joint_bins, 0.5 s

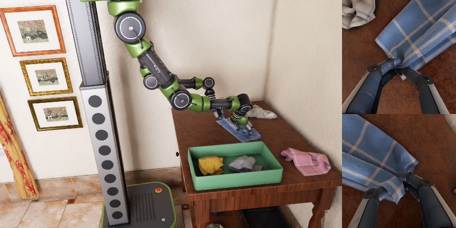R joints -5 24 58 29 -83 36, 668 -111 793, 49 5 -87, 65 -69 33, 0, tips 0 0 140, 12 3 144, -12 7 146. L joints -8 9 79 28 -81 53, 594 117 793, 50 6 -87, -48 -81 -33, 0, tips 0 3 144, 12 -2 147, -12 -1 146. Torso joints 679. Base. Camera 90 -1291 1542, 12 89 -43, 99 -15 -5

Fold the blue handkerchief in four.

129 130 126 128 128 127 1 128 106 141 128 146 136 128 146 137 130 129 128 128 127 127 0 128 152 144 128 107 139 128 107 139 128 128 128 128
